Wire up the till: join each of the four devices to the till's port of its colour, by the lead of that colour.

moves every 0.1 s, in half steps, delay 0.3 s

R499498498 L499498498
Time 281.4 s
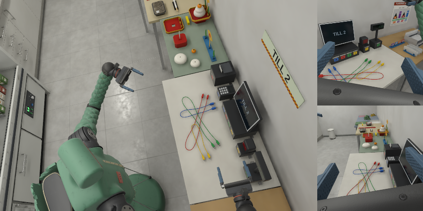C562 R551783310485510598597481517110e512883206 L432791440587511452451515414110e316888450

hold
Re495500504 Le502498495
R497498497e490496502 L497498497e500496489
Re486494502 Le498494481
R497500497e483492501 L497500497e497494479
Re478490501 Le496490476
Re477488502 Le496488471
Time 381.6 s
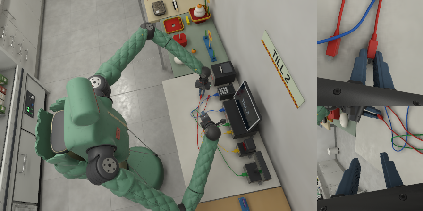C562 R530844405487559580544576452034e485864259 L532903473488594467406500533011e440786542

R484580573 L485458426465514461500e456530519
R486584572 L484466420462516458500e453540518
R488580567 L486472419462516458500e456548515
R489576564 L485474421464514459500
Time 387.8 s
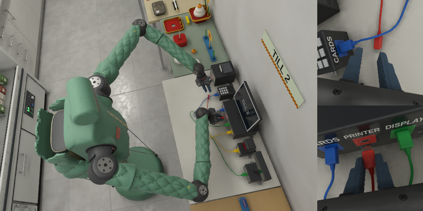C562 R564896419567573512518500402018e510842287 L545889472533587464418546535025e428785549

R510496498
R509496500
R509498500
R511498500
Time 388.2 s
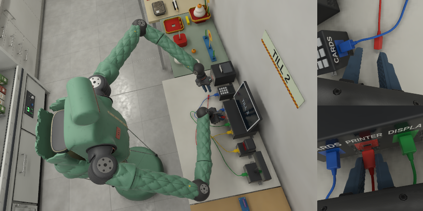C562 R566896419567573513518500402018e510841287 L545889472533587464418546535025e427785549

R515498500
R516498502
R518498501
R518496501
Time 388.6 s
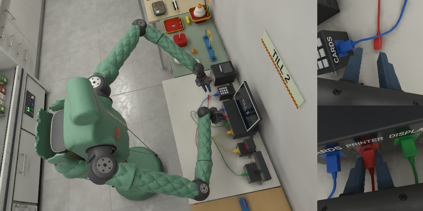C562 R568896419567573512518500402018e511841288 L545889472533587464418546535025e428785549

R521496502
R525496502
R529498502
R535498504
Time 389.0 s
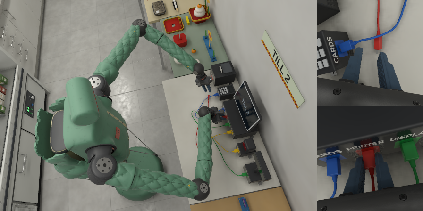C562 R569896420567573512518500402018e511841289 L545889472533587464418546535025e428785549

R502500499500500500500
R501498497501500497500
hold
hold
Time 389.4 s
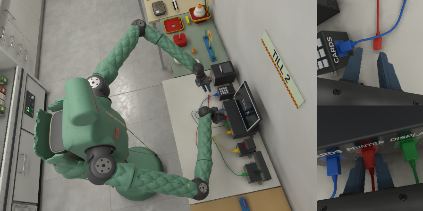C562 R569896420566574512518500402018e511841289 L545889472533587464418546535025e428785548

hold
hold
R497496497
hold
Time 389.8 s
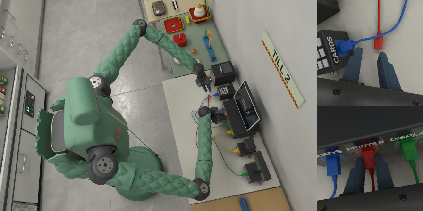C562 R569896420567573512518500402018e511841289 L545889472533587464418546535025e428785549

hold
R497496497
R497496497500500500516
R498496496 L497502497494496507500
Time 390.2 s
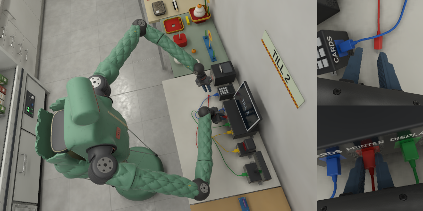C562 R569896420567573512518500402018e511841288 L545889472533587464418546535025e428785549

R499496498 L498512496485490515500
R501496497 L500526496479484522500
R499496498501500497500 L502536495475482528500
R489486496 L500542491481486521500
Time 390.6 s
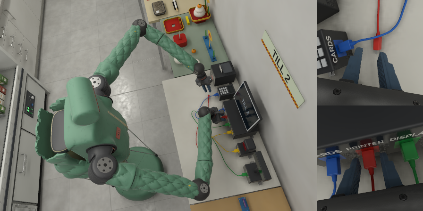C562 R569896419567573512518500402034e510841288 L545890472531587462416544531025e428785549

R478470494500500500500 L500540491491494508500
R466452491 L499526492
R460444489 L498512495500500500474
R468458492
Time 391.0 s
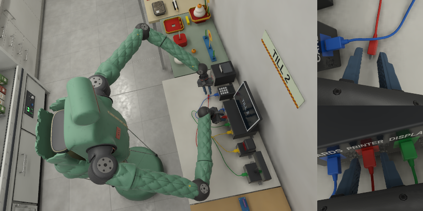C562 R568894419568573513518500402034e510841288 L546898471521585452407533516025e431792546

R486480498
R497496499 L499500498
hold
hold
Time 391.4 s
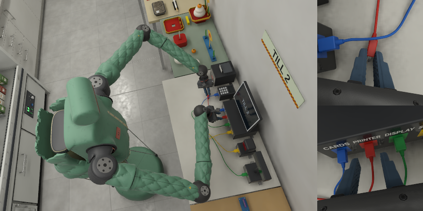C562 R561886418567573513518500402034e511839285 L545901471521585451407533516012e432794546

hold
R488496516506494504500 L498496516
R474492540511486510500e503502516 L497492538e497502499
R457490565516476517500e502504523 L494484555
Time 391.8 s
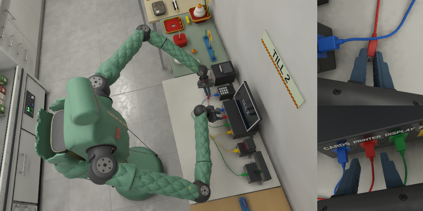C562 R561886418567573512518500402034e511839285 L546901471521585451407533516011e432795545

R447486582521470519500e500508524 L488476558
R439486590525466522500e497512528 L477464556497504497500
R436484594527464525500e497512532 L465452550492508492500
R437484591527464525500e498510536 L459454527481516487500
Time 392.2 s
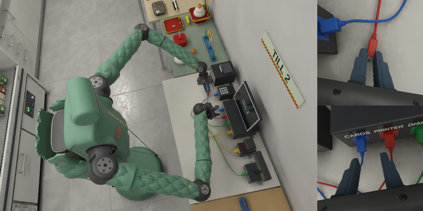C562 R555885428558577527530511405034e511839287 L545900479521585451407533516011e429793547

R434482594527464525500e499512542 L454462505473524479500
R436484592526464524500e499512546 L456470489470526472500
R436482592528464525500e497510552 L458468488471524465500
R439482584526466524500 L462468488474520461500
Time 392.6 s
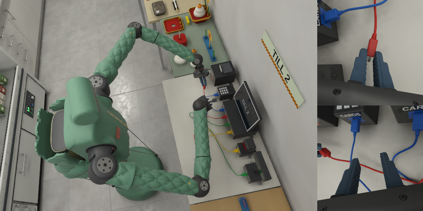C562 R541882451531577556550537422034e511842294 L537891488523576439412543522011e414794553

R444482577522468521500 L463470490478516460500
R457486556518476516500 L467476490484512463500
R470488535513484510500 L477480493488508473500
R484494514507492506500 L489488494494504485500
